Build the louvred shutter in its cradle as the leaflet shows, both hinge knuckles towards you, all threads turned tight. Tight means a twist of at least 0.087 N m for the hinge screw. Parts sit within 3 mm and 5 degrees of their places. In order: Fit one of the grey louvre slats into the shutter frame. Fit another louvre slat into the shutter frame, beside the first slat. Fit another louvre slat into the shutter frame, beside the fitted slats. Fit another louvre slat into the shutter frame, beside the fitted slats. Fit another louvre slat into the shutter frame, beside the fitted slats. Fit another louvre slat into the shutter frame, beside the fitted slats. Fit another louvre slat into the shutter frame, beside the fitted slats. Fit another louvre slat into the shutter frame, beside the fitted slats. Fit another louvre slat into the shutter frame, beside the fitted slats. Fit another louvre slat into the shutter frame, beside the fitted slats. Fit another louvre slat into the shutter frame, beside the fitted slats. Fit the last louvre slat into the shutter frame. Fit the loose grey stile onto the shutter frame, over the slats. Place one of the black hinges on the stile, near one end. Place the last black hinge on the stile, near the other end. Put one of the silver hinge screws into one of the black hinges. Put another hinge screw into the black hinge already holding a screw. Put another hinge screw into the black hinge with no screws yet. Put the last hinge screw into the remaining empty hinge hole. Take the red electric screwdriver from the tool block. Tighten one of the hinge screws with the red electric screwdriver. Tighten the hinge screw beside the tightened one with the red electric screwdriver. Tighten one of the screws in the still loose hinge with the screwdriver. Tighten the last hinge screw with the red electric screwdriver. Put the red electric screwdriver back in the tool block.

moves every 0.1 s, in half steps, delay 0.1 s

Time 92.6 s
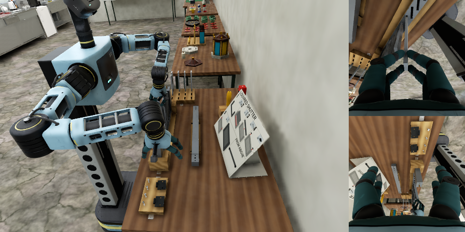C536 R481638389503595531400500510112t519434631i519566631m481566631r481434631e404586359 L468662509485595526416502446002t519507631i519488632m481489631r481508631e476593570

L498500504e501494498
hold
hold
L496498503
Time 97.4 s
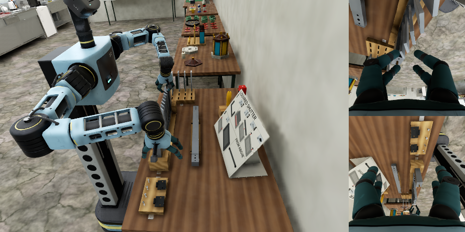C536 R481638389503595531400500510112t519434631i519566631m481566631r481434631e404586359 L477657550488590541404500471027t519522631i519478631m481478631r481522631e456587598

L510504640503524499500
L511504638503524499500
L511502638503524499500
L511502638503524499500
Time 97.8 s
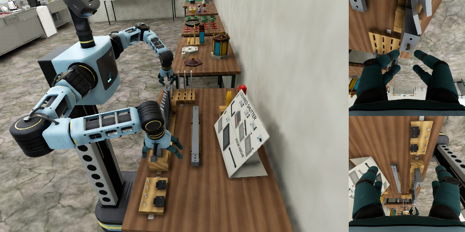C536 R481638389503595531400500510112t519434631i519566631m481566631r481434631e404586359 L479658570493590542401500483027t519522631i519478631m481478631r481522631e442587608

L510502640503524499500
L510504640503524499500
L510506640502524501500
L512518637503522499500e429512504
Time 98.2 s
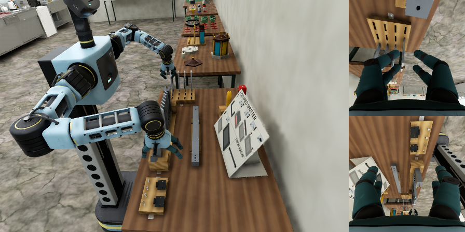C536 R481638389503595531400500510112t519434631i519566631m481566631r481434631e404586359 L482658594499590543400500497027t519522631i519478631m481478631r481522631e423588613

L510534627503520499500
L507550601
L505554573
L502540541
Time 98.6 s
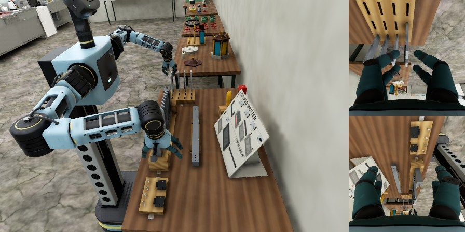C536 R481638389503595531400500510112t519434631i519566631m481566631r481434631e404586359 L484663615503590543400500508027t519522631i519478631m481478631r481522631e413590614

hold
hold
hold
hold
